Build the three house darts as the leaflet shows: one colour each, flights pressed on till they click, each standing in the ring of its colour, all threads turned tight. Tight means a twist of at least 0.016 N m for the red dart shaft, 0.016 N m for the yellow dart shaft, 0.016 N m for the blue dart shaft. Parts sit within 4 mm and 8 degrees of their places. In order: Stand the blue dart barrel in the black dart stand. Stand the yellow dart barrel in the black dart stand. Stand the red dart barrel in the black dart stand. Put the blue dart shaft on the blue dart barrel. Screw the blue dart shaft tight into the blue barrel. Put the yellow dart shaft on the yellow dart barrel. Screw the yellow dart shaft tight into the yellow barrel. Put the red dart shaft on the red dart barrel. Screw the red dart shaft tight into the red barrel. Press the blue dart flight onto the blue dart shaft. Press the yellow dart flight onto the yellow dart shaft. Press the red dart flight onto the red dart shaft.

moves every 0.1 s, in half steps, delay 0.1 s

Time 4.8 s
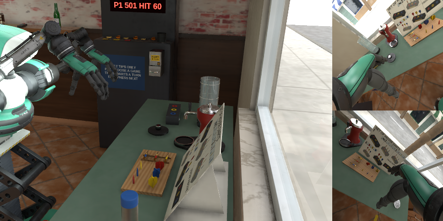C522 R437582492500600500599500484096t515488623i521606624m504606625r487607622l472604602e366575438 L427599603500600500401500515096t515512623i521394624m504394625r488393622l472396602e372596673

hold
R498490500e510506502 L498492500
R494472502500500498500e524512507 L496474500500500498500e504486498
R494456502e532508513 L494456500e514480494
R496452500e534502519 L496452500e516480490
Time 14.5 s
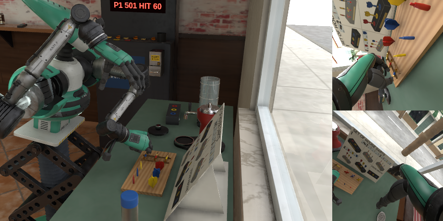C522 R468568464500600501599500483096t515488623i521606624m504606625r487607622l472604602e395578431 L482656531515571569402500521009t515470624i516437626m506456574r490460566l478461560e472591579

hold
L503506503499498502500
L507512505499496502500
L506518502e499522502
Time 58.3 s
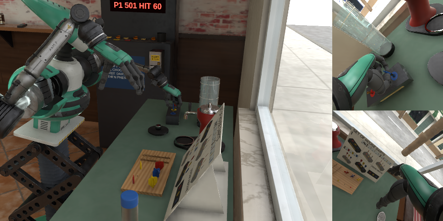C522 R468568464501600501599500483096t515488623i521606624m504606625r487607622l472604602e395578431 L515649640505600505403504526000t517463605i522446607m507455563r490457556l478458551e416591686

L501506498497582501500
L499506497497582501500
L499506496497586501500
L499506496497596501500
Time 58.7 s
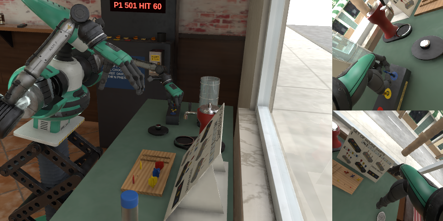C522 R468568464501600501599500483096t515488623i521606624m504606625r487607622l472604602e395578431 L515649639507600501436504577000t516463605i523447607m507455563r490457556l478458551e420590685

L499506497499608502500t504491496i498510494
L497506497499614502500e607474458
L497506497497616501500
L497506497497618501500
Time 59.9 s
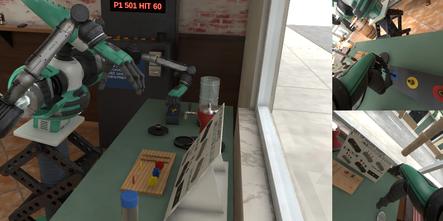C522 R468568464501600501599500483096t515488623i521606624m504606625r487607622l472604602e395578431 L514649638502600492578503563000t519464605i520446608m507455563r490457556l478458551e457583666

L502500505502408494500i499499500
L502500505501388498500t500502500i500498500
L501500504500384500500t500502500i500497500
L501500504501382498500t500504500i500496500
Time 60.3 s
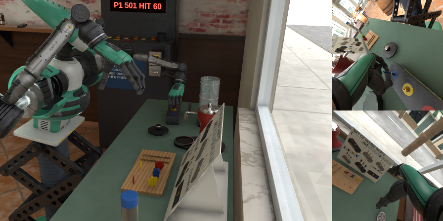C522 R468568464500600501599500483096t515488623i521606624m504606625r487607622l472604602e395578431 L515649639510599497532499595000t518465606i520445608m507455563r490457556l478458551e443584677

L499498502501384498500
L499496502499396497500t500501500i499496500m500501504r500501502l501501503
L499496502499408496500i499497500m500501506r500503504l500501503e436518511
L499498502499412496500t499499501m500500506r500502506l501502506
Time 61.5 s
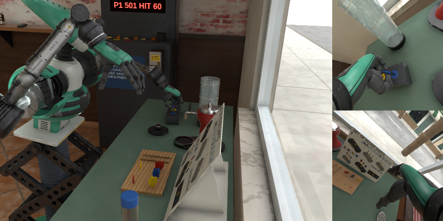C522 R468568464501600501599500483096t515488623i521606624m504606625r487607622l472604602e395578431 L513649641497600509405499469005t517468607i518438608m507457574r490460564l478460558e426588684

L500496500504382501500e611468446
L497500497503384503500
L499498497504394501500
L497498497503436503500
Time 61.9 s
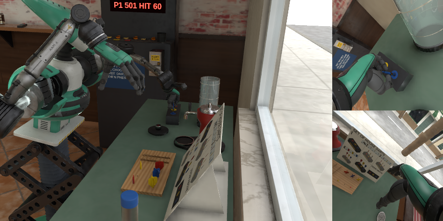C522 R468568463500600501599500483096t515488623i521606624m504606625r487607622l472604602e395578431 L513649640491600502462499407005t517468607i518438608m507457574r490460566l479460559e448583674

hold
hold
hold
Lt500497500i500503500
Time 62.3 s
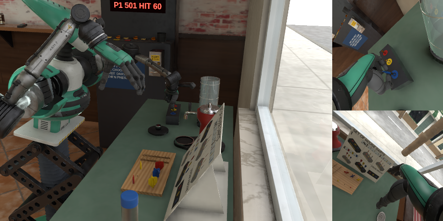C522 R468568464501600501599500483096t515488623i521606624m504606625r487607622l472604602e395578431 L512649640490599501489500401005t517468607i518438608m507457574r490460566l479460559e453583669

Lt500495500i500505500
hold
Li501505500
Li501505500
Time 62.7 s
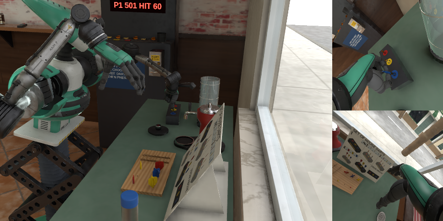C522 R468568464500600501599500483096t515488623i521606624m504606625r487607622l472604602e395578431 L513649640489599501489500401000t517464607i518442608m507457574r490460566l479460559e453583669

L500500500t500503499i500501499
Lt501499497i501503497m500500499r500500499l500500499
Lt501494496i501506496m500500497r500500497l500500497
Lt501491495i501507496
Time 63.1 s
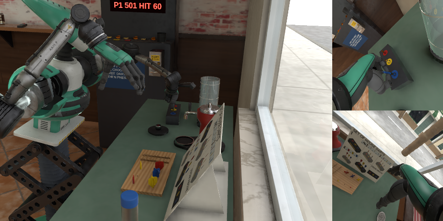C522 R468568464500600501599500483096t515488623i521606624m504606625r487607622l472604602e395578431 L513649640489599501489500401000t517465606i519445607m507457574r490460566l479460559e453583669

L500502500m500500497r500500497
L500504500500510500500t501491496i502508496m500500497r500500497l501499498
L499502502500552500500m500500497l501499498e468496524
L499502504498594499500m500500497r500500497l501499498
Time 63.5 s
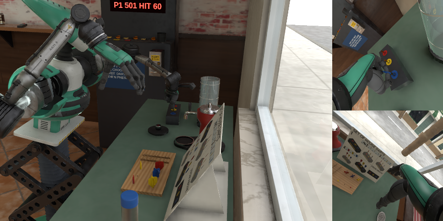C522 R468568464500600501599500483096t515488623i521606624m504606625r487607622l472604602e395578431 L513649640489599501486500401000t518463605i519446607m507456570r490460562l479460556e453583670

L501502503498612499500m500500497r500500497l500500498
L501504503500616500500
L502504501500618500500i499509495m500500497r500499497l500500498
L500504500498616499500
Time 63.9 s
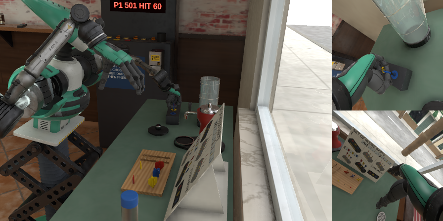C522 R468568464501600501599500483096t515488623i521606624m504606625r487607622l472604602e395578431 L513649641493599508421500439000t518463605i521445607m507456566r490460559l479459553e436585680

L500504500498606499500
L500504500498596499500m500499499r500499499l500499499
L502504501498590499500e461516503
L502504501498586499500
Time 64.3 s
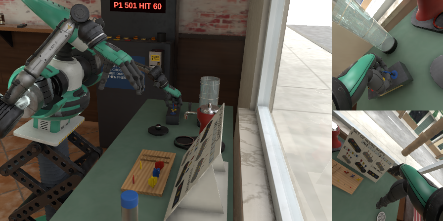C522 R468568464501600501599500483096t515488623i521606624m504606625r487607622l472604602e395578431 L514650641501599511401499514000t517463605i519445607m507456564r490459557l479459552e419589685

L502504501497584501500m500499499r499499499
L500504500497584501500
L500504500497586501500
L501504498499588502500
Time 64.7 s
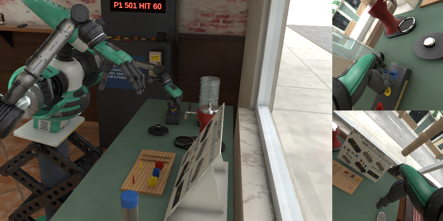C522 R468568463501600501599500483096t515488623i521606624m504606625r487607622l472604602e395579431 L515650640507599508429500570000t517463605i519445607m507455563r490458556l478458551e419590685

L501504498499596502500
L499504497497606501500e588474474
L499504497497614503500
L498504499499616502500
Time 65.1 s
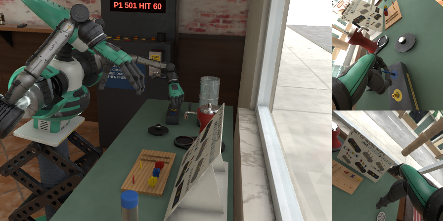C522 R468568464501600501599500483096t515488623i521606624m504606625r487607622l472604602e395578431 L515649639511599501493500600000t517463605i519445607m507455562r490458556l478458551e433586681

L497506497499616502500
L499504497499608504500e586488438
L498504499499568504500
L500504500501526503500
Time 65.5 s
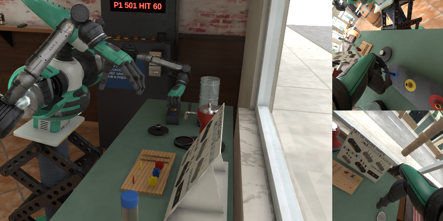C522 R468568463501600501599500483096t515488623i521606624m504606625r487607622l472604602e395578431 L515649638508599492570500571000t517463605i519446607m507455562r490458556l478458551e453583670

hold
hold
L500500500t501494498i501507497
L502496501500492500500t500498499i500502499
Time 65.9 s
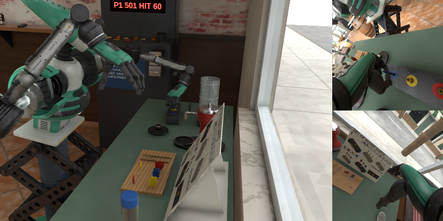C522 R468568464501600501599500483096t515488623i521606624m504606625r487607622l472604602e395578431 L515649638506599492578500563000t517463605i519445607m507455562r490458556l478458551e455582668

L504496501501450498500t500501500i500499500
L501496503503408499500t500501500
L498496506500388500500t500502500i500498500
L501498504499384497500t500503501i500498500
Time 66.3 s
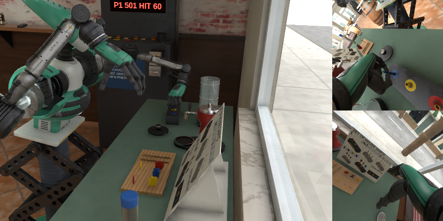C522 R469568463500600501599500483096t515488623i521606624m504606625r487607622l472604602e395578431 L515649638509600496551499586000t517464605i519444607m507455562r490458556l478458551e448583673

L501498504501382498500t500504500i499497499
L499498502501384498500t500502500i499496500m500500501r500500501l500500501
L499496502499394497500m500501505r500500503l501502503
L499496502499404497500m500502507r500501504l501503504
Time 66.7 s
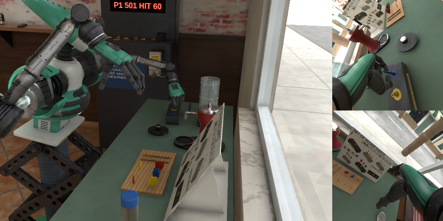C522 R468568464500600501599500483096t515488623i521606624m504606625r487607622l472604602e395578431 L515649640509600504478498597004t517467606i518442607m507455562r490458556l478458551e427587683

L497498501499410497500i500499501m500502507r500502507l501502505e453516506
L497498501501414496500t500501501m499500506r500500504l500501504
L499498502501414498500i500499500m499500505r500500503l500500503
L497498501501412498500m500500502r500500502
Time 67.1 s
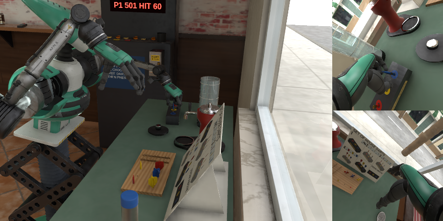C522 R468568464500600501599500483096t515488623i521606624m504606625r487607622l472604602e396579431 L515649641505599509415499553004t517467606i518439608m507457571r490459563l479461557e417590685

L498498499501408498500m500500502r500500502l501500502
L498500499503404499500r500500502
L498500499502396501500e581480482
L498500499502388501500r500501501e599468472
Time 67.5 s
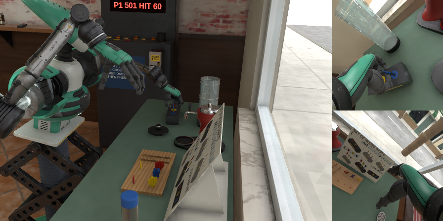C522 R468568464501600501599500483096t515488623i521606624m504606625r487607622l472604602e395579431 L514649641498600509401500487006t517468606i518438608m506457574r490459565l479461559e423589685

L498498499504384501500
L497498501504382501500
L497500497504382501500e598478442
L497500497503398503500
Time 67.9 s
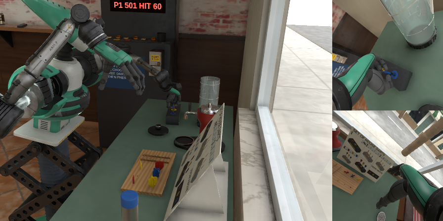C522 R468568464500600501599500483096t515488623i521606624m504606625r487607622l472604602e395578431 L513649641492600504445499417006t517468607i518438608m506457574r490460566l479461560e443583676

L499498497503442503500
hold
L497498501
hold
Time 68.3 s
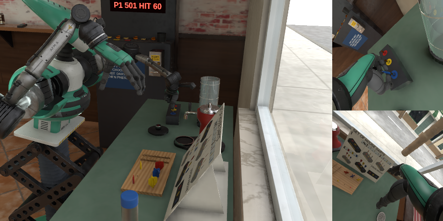C522 R469568463500600501599500483096t515488623i521606624m504606625r487607622l472604602e395579431 L513649640490599501489500401006t517468607i518438608m506457574r490460566l479461560e453582669

hold
Lt500499500i500501500
Lt500495500i500505500
hold
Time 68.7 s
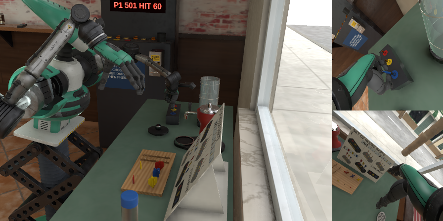C522 R468568464500600501599500483096t515488623i521606624m504606625r487607622l472604602e395579431 L513649640489599501489500401006t517468607i518438608m506457574r490460566l479461560e454582669

Li500505500
Li500505500
Li500505500
Lt500503499i500501499
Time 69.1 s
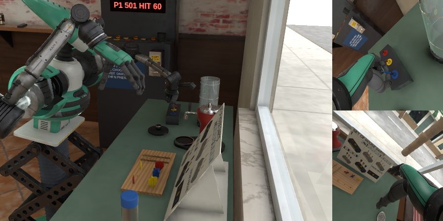C522 R468568464501600501599500483096t515488623i521606624m504606625r487607622l472604602e395579431 L513649640489599501489500401000t517464607i518443608m506457574r490460566l479461560e454582669

Lt501498497i501503497m500500499r500500499l500500499
Lt501493495i501506495m500500497r500500497l500500497
Lt502491495i502508495l501500497
Lt501493497m500500497r500500497
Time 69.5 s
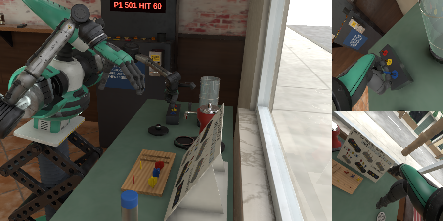C522 R468568464500600501599500483096t515488623i521606624m504606625r487607622l472604602e395579431 L513649640489599501489500401000t518464605i519446606m506457573r490460565l479461559e454582669

L498500499t501492497i502509496m500500497r500500497l501499497
L498504499m500500497
L500506500500534500500m500500497r500500497
L501504503498580499500m500500497r500499497l500500498
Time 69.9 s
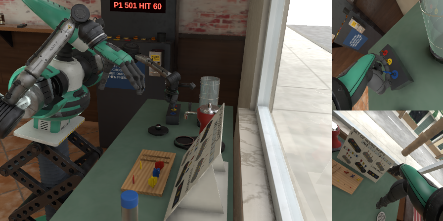C522 R468568464501600501599500483096t515488623i521606624m504606625r487607622l472604602e395578431 L512649640489599501489500401000t517463605i523446607m506457569r490460561l479460555e453582669

L501504503497608501500
L501504503499616502500t503492496m500500497r500499497l500500498
L501506503500618500500
L502506501498618499500
